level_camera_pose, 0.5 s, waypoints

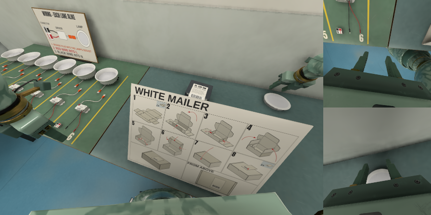R 643 421 455, 15 91 38, 94 -1 -33, 50. L -341 335 147, 0 100 0, 89 0 -45, 50. Base. Camera 470, 0 80 60, 100 0 0
R661605364515591538594499467050 L415584287500600500589500455050 B500500500

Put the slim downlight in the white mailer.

R660612361516591539594498466050
